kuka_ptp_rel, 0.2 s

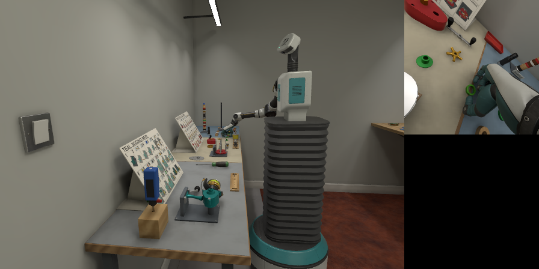R joints 6 50 71 63 -45 -20, 447 -584 800, 0 0 -100, 100 -1 0, 22, tips 17 21 106, 17 73 107, 6 44 75, -10 40 66, -21 39 60. Torso joints 390. Base. Camera 374 1580 1300, 14 -97 -21, -99 -14 -2

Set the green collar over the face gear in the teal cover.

PTP_REL {A1 0.08, A2 0.02, A3 -0.23, A4 0.19, A5 0.02, A6 -0.27}
GRIP(22.4)
